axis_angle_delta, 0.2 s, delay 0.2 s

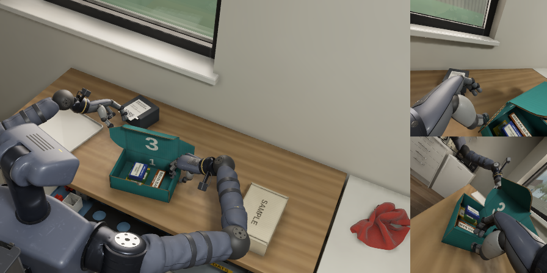R 576 -156 859, 6 34 -94, 9 94 34, 19, tips 15 30 124, 23 63 125, 6 64 126, -10 40 66, -21 39 60. L 655 120 952, -5 -74 -67, -100 7 0, 49, tips 14 -14 124, 24 -79 125, 6 -79 125, -10 -40 66, -21 -39 59. Base. Camera -457 -553 2160, 68 21 -70, 36 -93 8

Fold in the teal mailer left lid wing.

right position: -0.3 0.3 1.7; rotation: -0.78 0.53 -0.35 2.9; gripper: 1.5; thumb: 0.0 0.0 0.0; index: 0.0 0.1 0.0; middle: 0.0 -0.7 -0.1; ring: 0.0 0.0 0.0; little: 0.0 0.0 0.0
left position: 0.6 0.6 -0.5; rotation: -0.01 0.07 1.00 6.0; gripper: 4.8; thumb: 0.1 -0.1 0.0; index: 0.0 0.1 0.0; middle: 0.0 0.0 0.0; ring: 0.0 0.0 0.0; little: 0.0 0.0 0.0
base: 0.0 0.0 0.0
